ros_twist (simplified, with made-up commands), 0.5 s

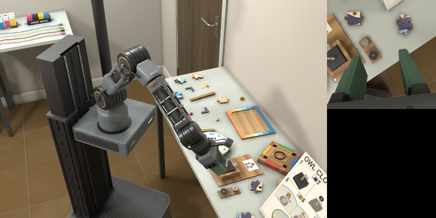R 617 -143 211, 58 18 -79, 31 -95 1, 46. Base. Camera 884 -1129 1265, -35 71 -61, 90 43 -3

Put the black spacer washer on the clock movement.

twist: {linear: {x: 0.022, y: 0.066, z: -0.122}, angular: {x: -0.08, y: 0.38, z: 0.07}}
gripper: {position: 0.046}
cmd_vel: {linear: {x: 0.000, y: 0.000}, angular: {z: 0.000}}
